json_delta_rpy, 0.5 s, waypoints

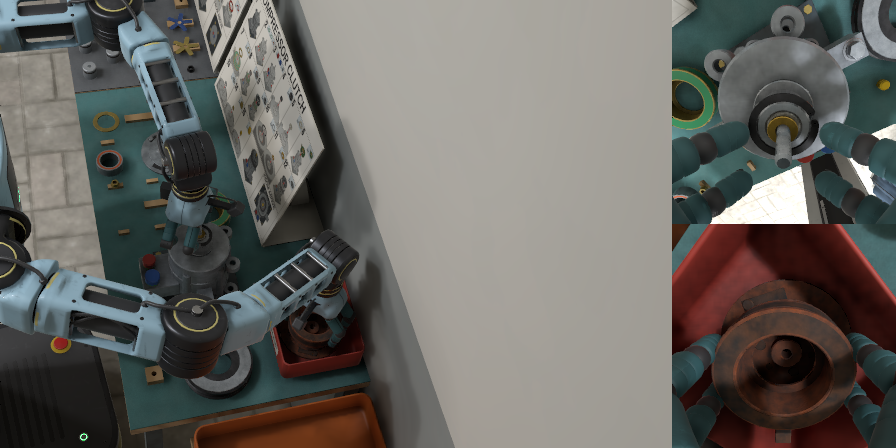R 572 -270 47, -1 0 -100, -64 77 1, 79, tips 19 -48 131, 19 48 131, -19 48 131, -19 -48 132. L 386 -102 166, 0 0 -100, -57 -82 0, 40, tips 19 28 113, 19 -28 112, -19 -28 113, -19 29 113. Base. Camera 136 -960 1553, 30 48 -82, 93 -35 13

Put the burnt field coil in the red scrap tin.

{"right": {"position": {"x": -0.8, "y": 1.0, "z": -11.4}, "rotation": {"roll": -0.1, "pitch": -0.3, "yaw": 0.1}, "grip": 0.58, "thumb": {"thumb_x": -0.7, "thumb_y": 38.1, "thumb_z": -6.6}, "index": {"index_x": 1.0, "index_y": -56.0, "index_z": -16.0}, "middle": {"middle_x": 1.0, "middle_y": -55.0, "middle_z": -15.0}, "ring": {"ring_x": 1.0, "ring_y": 55.0, "ring_z": -15.0}}, "left": {"position": {"x": -0.2, "y": 0.7, "z": 0.4}, "thumb": {"thumb_x": 0.0, "thumb_y": 0.1, "thumb_z": -0.1}, "index": {"index_x": 0.0, "index_y": 0.0, "index_z": -0.1}, "middle": {"middle_x": 0.0, "middle_y": -0.3, "middle_z": 0.1}, "ring": {"ring_x": 0.0, "ring_y": 0.7, "ring_z": -0.4}}, "base": {"forward": -0.1, "left": 0.1, "turn_left": 0.0}}
